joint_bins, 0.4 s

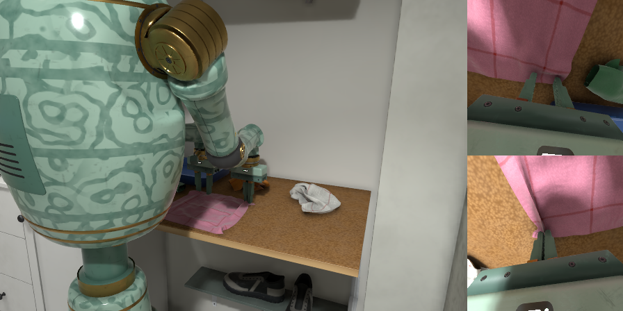R joints 38 -13 -19 53 145 109 -20, 500 -51 14, 1 0 -100, -14 99 0, 2. L joints 41 14 -52 71 72 -108 -98, 475 126 14, 0 1 -100, -13 99 1, 34. Torso joints 459. Base. Camera -384 -652 440, 77 58 -25, 60 -80 1

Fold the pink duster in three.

128 128 128 128 128 128 128 7 127 131 128 130 129 126 130 79 128 128 128 128
